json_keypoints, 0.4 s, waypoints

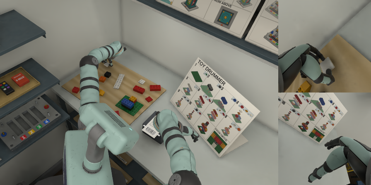R 461 87 186, 0 0 -100, 100 0 0, 81, tips 13 -10 103, 18 89 104, 3 90 105. L 229 827 28, 0 0 -100, 68 -73 0, 17, tips 14 -16 92, 14 -56 92, 5 -37 55. Base. Camera 133 -477 1140, 16 67 -73, 98 -22 1
{"right": {"points": [461.7, 87.1, 305.8, 411.1, 86.7, 186.0, 511.7, 86.8, 185.7], "thumb": [12.6, -10.3, 103.3], "index": [17.8, 89.0, 104.3], "middle": [3.4, 89.6, 105.3]}, "left": {"points": [228.2, 827.3, 148.0, 241.4, 813.5, 28.1, 216.1, 840.7, 27.9], "thumb": [13.6, -16.5, 91.6], "index": [14.3, -55.7, 91.8], "middle": [5.4, -36.7, 54.9]}, "base": [0.0, 0.0, 0.000]}

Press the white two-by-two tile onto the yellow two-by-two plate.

{"right": {"points": [461.4, 85.9, 306.0, 410.8, 85.6, 186.1, 511.4, 85.6, 185.8]}, "left": {"points": [252.2, 741.3, 171.7, 260.2, 732.8, 51.7, 245.1, 749.2, 51.6], "thumb": [13.9, -19.7, 89.3], "index": [15.5, -49.2, 89.2], "middle": [5.4, -37.7, 52.5]}, "base": [-0.1, 0.0, 0.000]}
